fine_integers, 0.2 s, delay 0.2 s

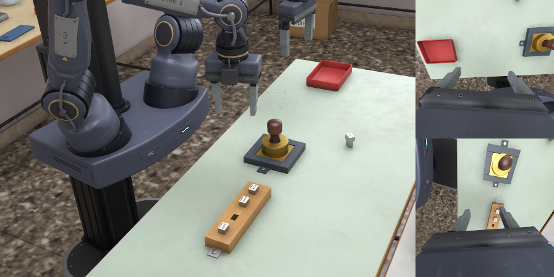R 438 -51 189, 0 0 -100, 93 38 0, 67. L 388 300 197, 0 0 -100, 0 -100 0, 110. Base. Camera 1064 -890 782, -55 64 -54, 79 61 -7
43751,-5060,18859,-17532,-26066,66,6689,38842,29975,19708,31370,-19,-27,11000,0,0,0

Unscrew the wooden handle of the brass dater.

45519,3372,15630,-26855,-16270,-43,6189,38630,31920,19736,31414,-4,-39,11000,-4,1,2
